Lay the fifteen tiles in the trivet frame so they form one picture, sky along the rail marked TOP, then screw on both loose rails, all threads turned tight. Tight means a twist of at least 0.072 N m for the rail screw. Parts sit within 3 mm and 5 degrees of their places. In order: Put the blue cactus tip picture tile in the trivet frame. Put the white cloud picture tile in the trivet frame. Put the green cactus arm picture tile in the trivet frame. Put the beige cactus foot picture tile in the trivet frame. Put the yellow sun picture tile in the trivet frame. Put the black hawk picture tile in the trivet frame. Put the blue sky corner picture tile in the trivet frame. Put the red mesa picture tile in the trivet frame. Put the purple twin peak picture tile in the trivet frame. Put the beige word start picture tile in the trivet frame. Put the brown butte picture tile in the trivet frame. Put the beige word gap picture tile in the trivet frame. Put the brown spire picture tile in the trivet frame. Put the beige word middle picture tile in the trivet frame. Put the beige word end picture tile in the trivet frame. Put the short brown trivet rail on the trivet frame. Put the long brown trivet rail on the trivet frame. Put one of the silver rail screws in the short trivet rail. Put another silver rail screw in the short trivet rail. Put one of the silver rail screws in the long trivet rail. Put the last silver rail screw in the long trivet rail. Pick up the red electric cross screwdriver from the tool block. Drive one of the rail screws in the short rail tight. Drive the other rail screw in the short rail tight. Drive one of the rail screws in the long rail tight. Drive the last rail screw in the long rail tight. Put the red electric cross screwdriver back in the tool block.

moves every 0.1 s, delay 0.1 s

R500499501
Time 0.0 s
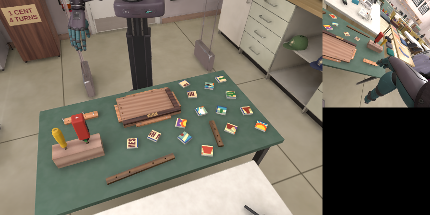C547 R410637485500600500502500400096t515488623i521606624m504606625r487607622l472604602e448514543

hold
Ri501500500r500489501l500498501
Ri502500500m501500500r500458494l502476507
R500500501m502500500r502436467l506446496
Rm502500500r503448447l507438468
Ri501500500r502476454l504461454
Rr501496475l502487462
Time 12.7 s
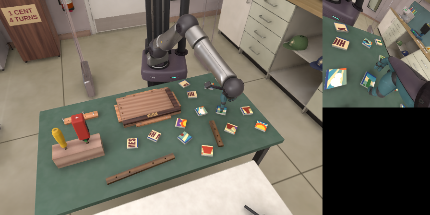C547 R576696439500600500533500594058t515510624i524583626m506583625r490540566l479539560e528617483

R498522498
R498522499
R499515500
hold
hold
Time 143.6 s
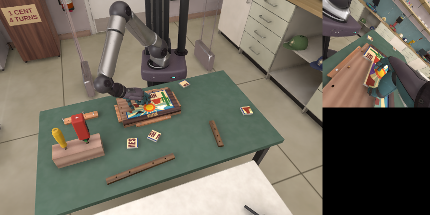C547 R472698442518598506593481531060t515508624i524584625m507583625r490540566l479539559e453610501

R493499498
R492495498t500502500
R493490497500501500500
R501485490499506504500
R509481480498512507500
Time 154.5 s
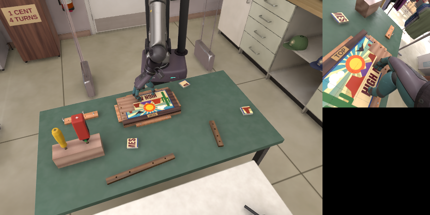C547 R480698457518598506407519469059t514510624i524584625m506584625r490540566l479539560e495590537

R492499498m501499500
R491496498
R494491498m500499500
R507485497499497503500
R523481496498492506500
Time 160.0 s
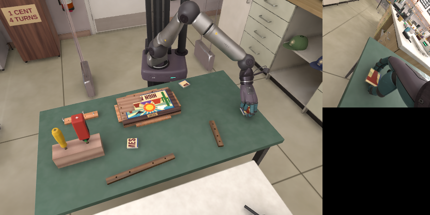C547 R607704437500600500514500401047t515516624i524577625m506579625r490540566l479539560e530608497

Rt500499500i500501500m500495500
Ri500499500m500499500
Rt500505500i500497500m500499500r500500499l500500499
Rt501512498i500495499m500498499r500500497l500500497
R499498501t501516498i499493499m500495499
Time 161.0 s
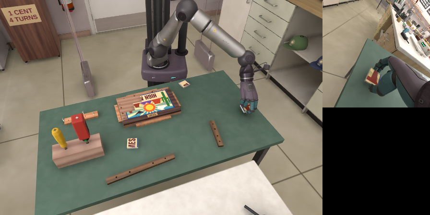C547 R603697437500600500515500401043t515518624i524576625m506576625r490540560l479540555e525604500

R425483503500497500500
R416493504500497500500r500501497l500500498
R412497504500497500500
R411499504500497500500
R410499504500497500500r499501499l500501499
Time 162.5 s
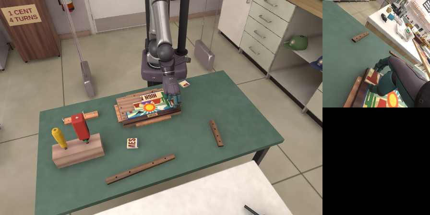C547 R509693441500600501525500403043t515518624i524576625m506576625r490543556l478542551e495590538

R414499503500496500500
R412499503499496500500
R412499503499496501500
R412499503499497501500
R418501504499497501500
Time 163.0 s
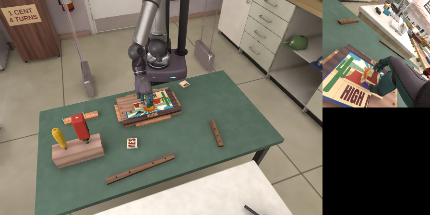C547 R476692442500600500529500404043t515518624i524576625m506576625r490543556l478542551e493590533

R430504504
R447507503500498500500
R467508502
R483507501
hold
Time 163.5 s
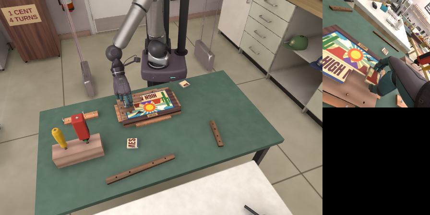C547 R457694443501600500531500405043t515518624i524576625m506576625r490543556l478542551e488591525

hold
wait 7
R501500501
hold
hold
hold
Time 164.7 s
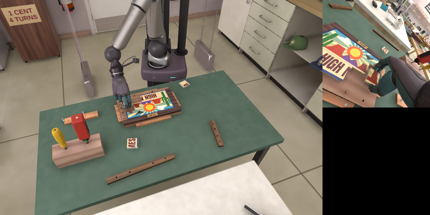C547 R456695443500600500531500405043t515518624i524576625m506576625r490543556l478542551e487591523

R500503500
R500507500
R501511501
R501513501t500514498
R503511502
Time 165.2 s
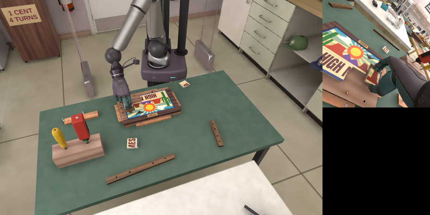C547 R457698443500600500531500405043t515518624i524576625m506576625r490543556l478542551e486592522

R504508502
hold
R502502502
hold
R501500501
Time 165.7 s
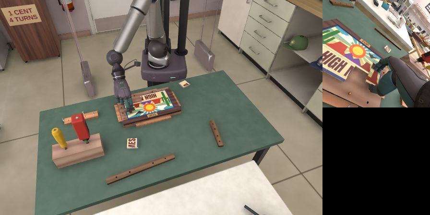C547 R458700443500600500531500405043t515517625i524575625m506576625r490543556l478542551e486592521

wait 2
R500500501t501508499i500496499m500497499
R500500502499500500500t501500500i500501500m500499500
R500499503497500499500t500498500i500502500m500502500
R500498503494500498500t500496500i500504500m500504500
R500496502490500497500t500493500i500507500m500508500r500499502l500499501
R499495501487500496500t500492500r500496504l501497503
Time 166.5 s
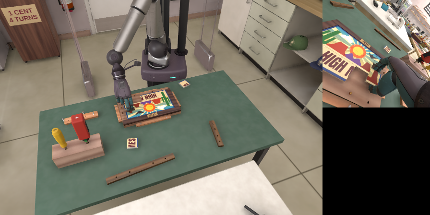C547 R458700443501600497531497405049t514515624i524579625m506579625r490543556l478542551e486592522

R500495498487500496500t501493500m500503500r500499505l500499504
R501496494489500496500t501497500i500501500r500499503l500499503
R503497490492500498500r500501505l500499506
R505498486t500502500
R506499486498500499500
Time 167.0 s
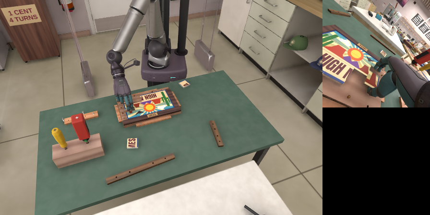C547 R458698441506598483531482407061t515508625i524584625m506584625r490541562l478539557e485592522

R506500487t500503500r500500502
R504500490
Rr500499501
R501500497t500502500r500499501
R500500500
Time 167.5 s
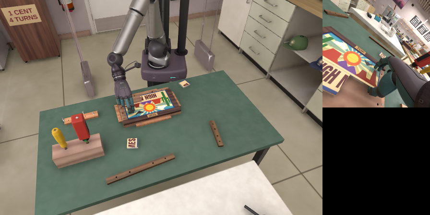C547 R460698437506598482531481407059t515509624i524584625m506584625r490541565l478539559e484592520

R499500504
R498499508t500503500
R497495509
R498490506
R500484493504502502500t500499500
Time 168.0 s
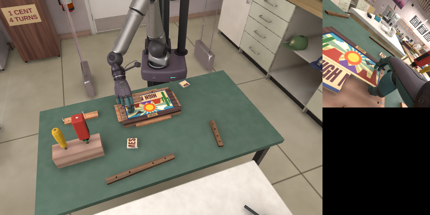C547 R460698438506598482531481407057t515511624i524584625m506584625r490540566l478539559e485592522

R503481477507504503500
R507485455509507503500
R511490436508509502500
R513495422507511502500
R515498416506512502500
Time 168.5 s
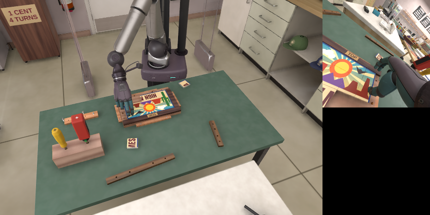C547 R462693423503600492524492403058t515510624i524584625m506584625r490540566l478539559e485593516

R515498414506513502500
R515500417505513501500
R513504429504511501500
R511509444503509501500
R507511465
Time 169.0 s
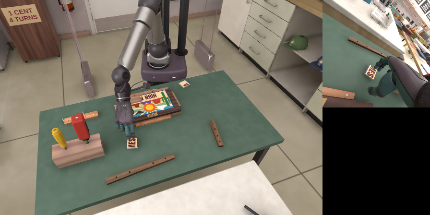C547 R466694393500600499509499400058t515510624i524584625m506584625r490540566l478539559e488601494

R504510482
hold
hold
hold
hold
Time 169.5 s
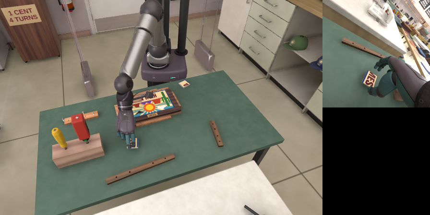C547 R467696389500600500506500400058t515510624i524584625m506584625r490540566l478539559e489604490

R499500501
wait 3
R500509501
R499517501
R499523501
R499523501
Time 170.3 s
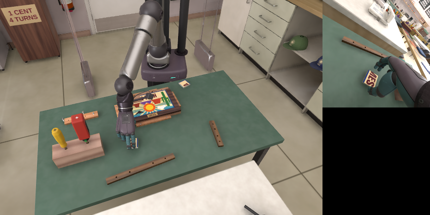C547 R467700388500600500506500400058t515510624i524584625m506584625r490540566l478539559e488605488

R499516501
hold
hold
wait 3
Rt500510500i500490500m500490500
Rt500505500i500497500m500497500
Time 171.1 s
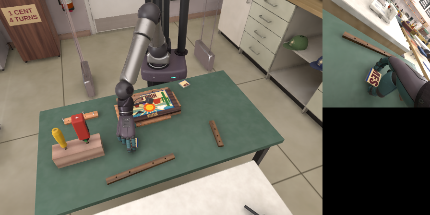C547 R467704388500600500506500400058t515510624i524583625m506583625r490540566l478539559e487606487

Rt500511499i500495499m500495499r500500497l501501498
Rt501516498i499493499m500494499l501501497
R500495501m500493499r500500497
R500485501i499493500m500493499r500500497l501500498
R500473506500495500500t501514497i500492499m500493498r500500497l501500498
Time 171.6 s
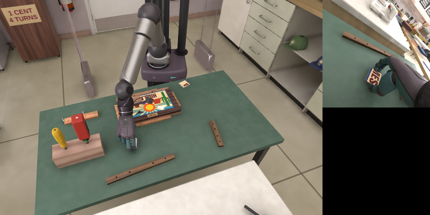C547 R467704389500600500506500400044t515518624i523577625m506577625r490540563l479540557e487606487

R498463516500487500500l500500498
R497465529500477500500r500500497l500500498
R495475540500469500500i499493499m499493499l500500498
R495487546500463499500
R496494549500460499500r500501498l500501498
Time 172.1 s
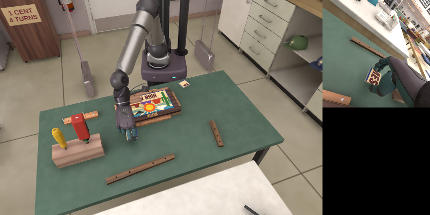C547 R466694395499600500524501403043t515518624i524576625m507576625r490540559l479540554e484602494

R496498550500459499500
R496498551500458499500
R495499551500458499500r499501499l500501499
R495499551500458499500
R495500552500458499500
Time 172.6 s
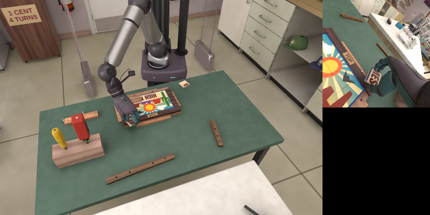C547 R465693415500600500574500432043t515518624i523576625m506576625r490541557l478541551e474600502

R495500552500458500500t500514498r500501499
R495500552500458500500e494500504
R495500551501458500500
R495500551501458500500
R495500551501458500500
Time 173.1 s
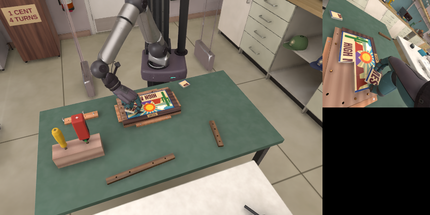C547 R463693434500600499598500481043t515518624i523576625m506576625r490542556l478541551e471599505

R495502549501460500500
R496505544501464499500
R497507534501473499500
R498508521501483500500
R499506511
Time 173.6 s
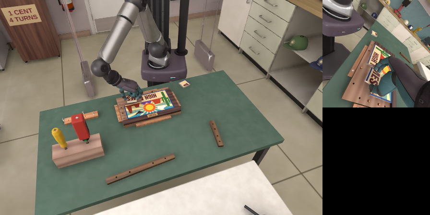C547 R461694451500600499596500527043t515518624i523576625m506576625r490542556l478541551e471599507

hold
hold
hold
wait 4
R501503501
R501507501
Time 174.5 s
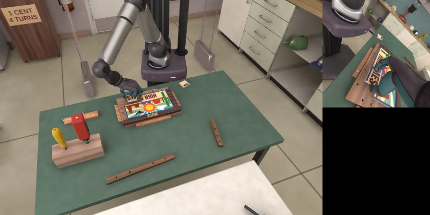C547 R461695452500600500595500532043t515518624i523576625m506576625r490542556l478541551e471599507

R501511501
R501513500
R501511498
R502508497
hold
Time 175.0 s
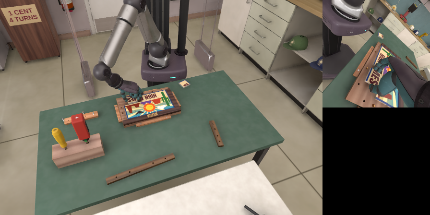C547 R462700452500600500595500532043t515518624i523576625m506576625r490542556l478541551e470600505

R501502499
hold
hold
R499500500t501511499i500495500m500495499
R499499500500500499500t500504500i500498500m500498500
R498499500501500497500t500499500i500501500m500501500
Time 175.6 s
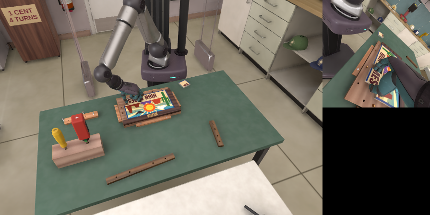C547 R462700451500600500595500532044t515518624i524577625m506576625r490542556l478541551e469600504

R498498500502500495500t500497500i500503500m500503500
R498496500503500490500t500495500i500505500m500505500
R500495501504500487500t500492500i500507500m500507500r500500503l500500503
R503495502504500487500t500494500i500504500m500504500r500499504l500499503
R506496503504500489500t500497500r500498507l501498506
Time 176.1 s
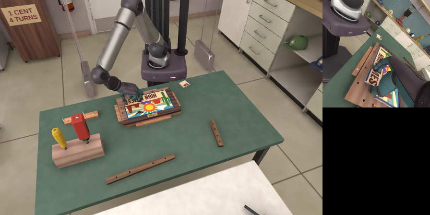C547 R462699451510599503594489532056t515511624i524583626m506583625r490542557l478541552e465603501

R511497505r500500504
R514498506r500500504l500500503
R515499506t501501500r500500502l500500502
R514500505500500499500r500500502l500500502
R511500504r500500502
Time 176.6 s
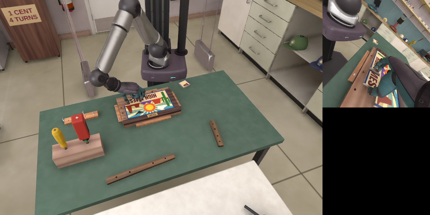C547 R466698453518598506593481531059t515509624i524584626m506584625r490541564l478540558e465603502

Rt500501500r500499501
R504500502r500499501
R501500501
R497500500
R493499498
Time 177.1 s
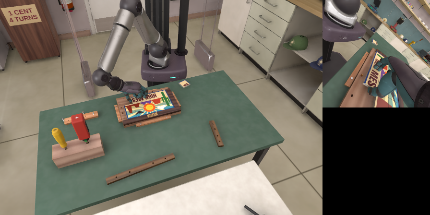C547 R468698453518598506593481531059t515509624i524584626m506584625r490540566l478540559e466603502

R492495498
R494490499500500501500
R506484506499499504500
R520481513497497507500
R541484523497495507500
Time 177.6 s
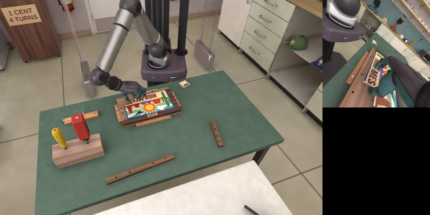C547 R467696453516598506593483531058t515510624i524584626m506584625r490540566l478540559e468601504

R557490532497493506500
R568495539498492505500
R573498543498491504500
R574499544498490504500
R575500545498490504500
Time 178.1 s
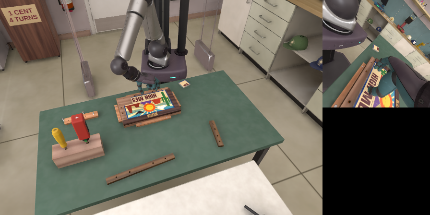C547 R489692465508600503591491541058t515510624i524584626m506584625r490540566l478540559e483593519

R575500544498490504500
R574500545498491503500
R573500544498491503500
R570501543498491503500
R560505536498492502500
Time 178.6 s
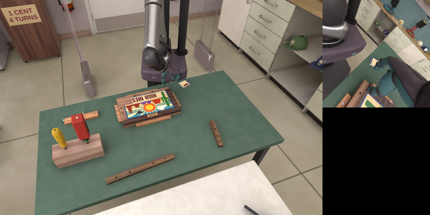C547 R515693479503600501586497551058t515510624i524584626m506584625r490540566l478540559e493590532

R547510529499494501500
R530511518
R515510509
R506506504
hold
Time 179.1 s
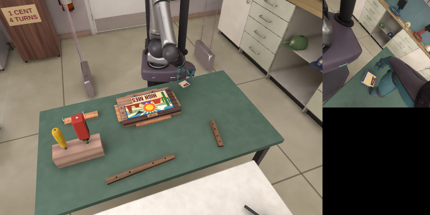C547 R532696490500600500582500558058t515510624i524584626m506584625r490540566l478540559e495590537

hold
hold
R499500500
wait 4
R498500500
hold
hold
